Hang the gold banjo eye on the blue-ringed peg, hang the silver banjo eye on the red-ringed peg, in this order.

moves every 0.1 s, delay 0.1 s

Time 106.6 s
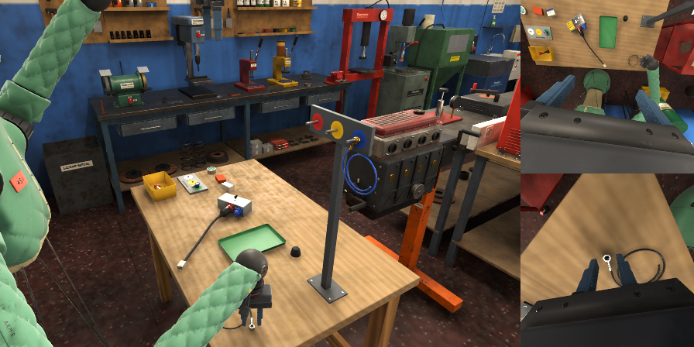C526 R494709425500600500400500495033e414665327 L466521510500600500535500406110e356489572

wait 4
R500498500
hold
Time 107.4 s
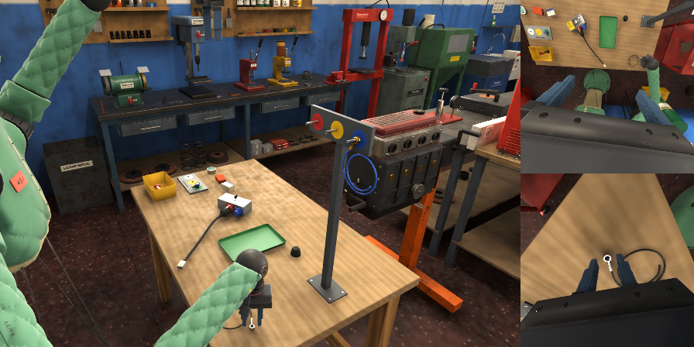C526 R494709425500600500400500495033e414665327 L466521510500600500535500406110e357489572

hold
R499499501
R499502501500499500500
R499505501
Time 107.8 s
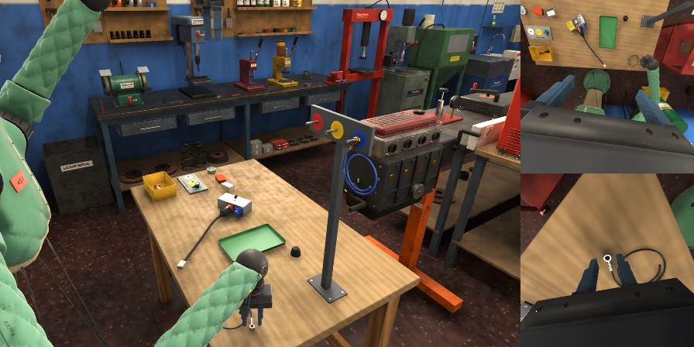C526 R494709425500600500400500495033e414665328 L466521510500600500535500406110e357489572

R499508501499498500500
R499509501
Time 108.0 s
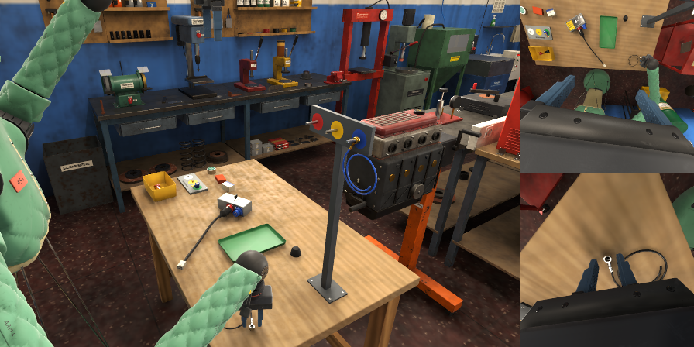C526 R494711425499600500400500494033e414665328 L466521510500600500535500406110e357489572

R499508501
R498506500
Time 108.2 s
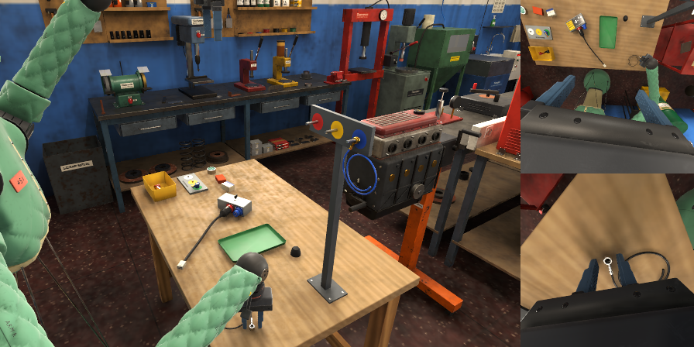C526 R494713426499600500400499493033e414666328 L466521510500600500535500406110e357489572

R498503500
R499501500
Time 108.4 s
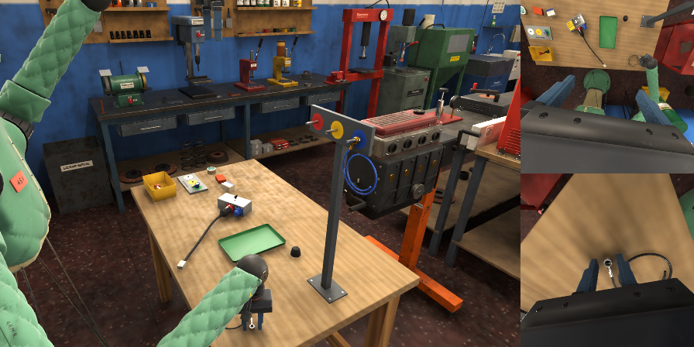C526 R494714426499600500400499493033e414666328 L466521510500600500535500406110e357489572

hold
hold
